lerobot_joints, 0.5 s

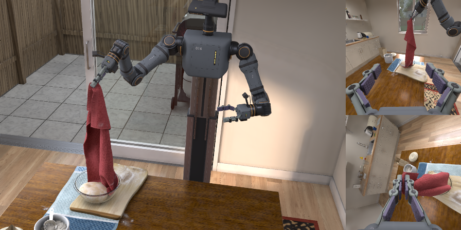R joints 48 36 94 13 -95 -102, 649 -487 656, 67 -40 -62, -73 -20 -66, 4. L joints 13 25 99 102 -72 115, 543 118 515, 30 -95 -10, -95 -31 0, 106. Torso joints 934. Camera 2259 110 1376, -88 -12 -46, -15 99 4
{"right_j1.pos": 48.1, "right_j2.pos": 35.9, "right_j3.pos": 93.9, "right_j4.pos": 12.6, "right_j5.pos": -94.5, "right_j6.pos": -102.0, "right_grip.pos": 4, "left_j1.pos": 13.1, "left_j2.pos": 25.4, "left_j3.pos": 99.3, "left_j4.pos": 102.4, "left_j5.pos": -71.9, "left_j6.pos": 114.8, "left_grip.pos": 100, "t1.pos": 934.4}

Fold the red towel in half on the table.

{"right_j1.pos": 51.7, "right_j2.pos": 37.2, "right_j3.pos": 93.5, "right_j4.pos": 15.8, "right_j5.pos": -95.4, "right_j6.pos": -102.2, "right_grip.pos": 0, "left_j1.pos": 13.1, "left_j2.pos": 25.4, "left_j3.pos": 99.4, "left_j4.pos": 102.5, "left_j5.pos": -71.9, "left_j6.pos": 114.8, "left_grip.pos": 100, "t1.pos": 934.5}
